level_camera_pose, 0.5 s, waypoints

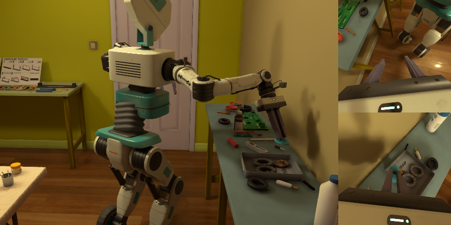R 470 488 1249, 25 85 -46, -87 -1 -49, 14. L 4 513 2089, 19 82 -54, -94 0 -33, 72. Base. Camera 608, 0 30 95, 100 -1 0
R617622562525585454413499451014 L501628772519582446406500467072 B500500500

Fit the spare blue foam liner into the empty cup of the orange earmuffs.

R619622612532586460422500438012
